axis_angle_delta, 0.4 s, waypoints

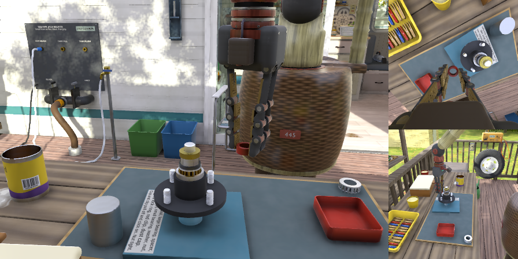R 647 -81 210, -1 -1 -100, -28 -96 1, 28. Camera 1137 -26 400, -90 -27 -34, -28 96 -1

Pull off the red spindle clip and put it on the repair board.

position: 1.1 6.8 -10.8; rotation: 0.81 -0.58 -0.05 0.5; gripper: 1.8
